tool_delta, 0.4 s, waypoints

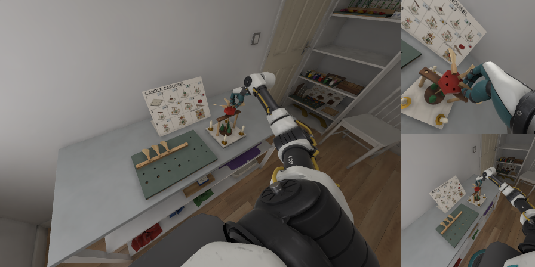R 213 462 683, -2 100 7, -57 -7 82, 7, tips 15 36 124, 24 58 125, 6 58 125, -10 43 55, -22 42 50. Base. Head -36 45. Camera 683, 1 72 69, 100 -1 0

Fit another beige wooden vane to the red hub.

R499500498500500500502t500498500i500502500m500502500r500500500l500500500 B500500500
